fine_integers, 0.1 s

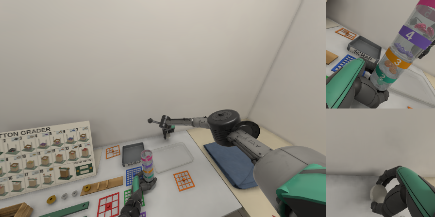R 655 -305 53, 0 -1 -100, 75 -66 1, 42, tips 15 17 124, 24 73 125, 7 75 125, -10 40 58, -21 40 53. L 416 -115 45, 30 -87 -40, -94 -33 0, 25, tips 15 -24 123, 24 -61 124, 6 -66 124, -11 -44 56, -22 -42 51. Base. Camera 105 -35 617, 80 -35 -48, -39 -92 2
65483,-30480,5286,28528,12960,-9,4159,1548,1741,12426,2407,7251,12525,661,7550,12522,-956,3980,5829,-2134,4005,5288,41631,-11508,4518,17969,-12706,11756,2459,1532,-2409,12332,2372,-6145,12404,644,-6591,12392,-1056,-4386,5551,-2213,-4212,5090,0,0,0

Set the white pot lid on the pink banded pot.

63601,-29034,8048,26428,16955,-85,2677,1654,3773,12017,2273,6245,12332,636,6404,12203,-956,4080,5729,-2134,4105,5088,41633,-11484,4414,17966,-12642,11736,983,1565,-5482,11327,2271,-5362,12185,524,-4829,11495,-1022,-4258,5563,-2138,-4136,5184,3,-2,0
